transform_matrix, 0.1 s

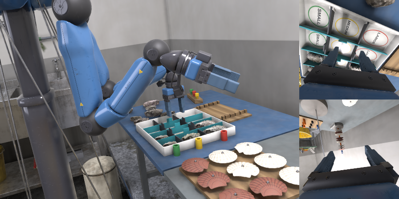R 459 -452 327, 77 -47 -43, 52 85 0, 94. L 453 97 85, 0 0 -100, 95 30 0, 64. Base. Camera 104 -1099 501, 18 95 -26, 97 -22 -13
right matrix: -0.362 0.524 0.771 0.459 0.225 0.852 -0.474 -0.452 -0.905 0.002 -0.426 0.327; gripper: 0.094
left matrix: -0.297 0.955 0.001 0.453 0.955 0.297 -0.004 0.097 -0.004 0.000 -1.000 0.085; gripper: 0.064
base: 0.000 0.000 0.000

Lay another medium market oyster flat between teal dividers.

right matrix: -0.362 0.525 0.770 0.459 0.225 0.851 -0.474 -0.452 -0.905 0.002 -0.426 0.327
left matrix: -0.626 0.780 0.002 0.457 0.780 0.626 -0.003 0.135 -0.004 0.000 -1.000 0.081
